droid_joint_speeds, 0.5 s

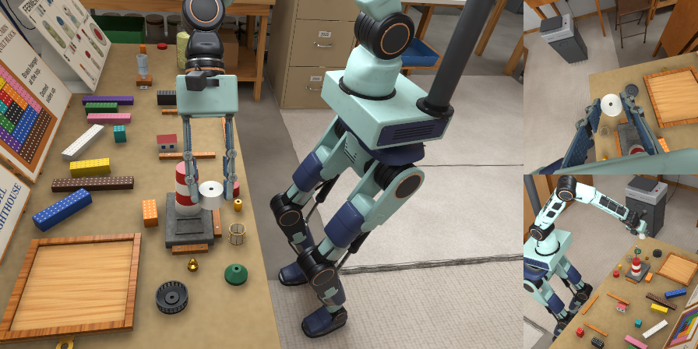R joints 3 31 25 103 31 37 91, 521 288 210, 8 55 -83, 99 -13 1, 42. Torso joints 378. Camera 643 755 644, -32 -70 -64, -94 34 9

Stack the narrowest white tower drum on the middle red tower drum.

[0.27, -0.46, -0.14, 0.15, 0.12, 0.23, 0.13, 0.77, 0.000]
